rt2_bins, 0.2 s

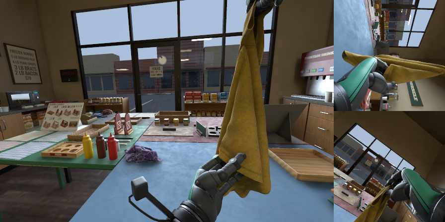R 564 -131 575, 81 12 -57, 56 8 82, 0, tips 15 43 122, 21 55 125, 4 54 124, -13 51 121, -28 52 109. L 512 -91 271, 23 -79 57, -95 -5 31, 21, tips 15 -28 125, 21 -63 126, 4 -66 125, -12 -64 122, -28 -66 109. Base. Head 8 -4. Camera 217 12 432, 97 14 -19, 13 -99 -4

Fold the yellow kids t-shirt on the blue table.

0 128 128 128 128 128 128 255 128 128 128 128 128 128 128 128 128 128 128 128 128 128 128 130 129 128 128 128 128 223 128 125 128 128 131 128 128 131 128 128 130 128 128 130 128 128 128 128 128 128
